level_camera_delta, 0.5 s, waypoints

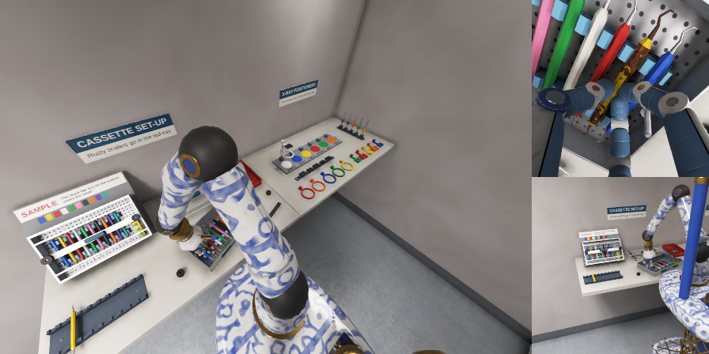R -257 703 310, 9 98 15, -54 18 -82, 4, tips 0 -15 147, 6 4 146, -7 3 146. Base. Camera 734, 0 71 71, 100 0 0

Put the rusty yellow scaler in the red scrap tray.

R499497498513500490496t500506498i495497497m506497497 B500500500
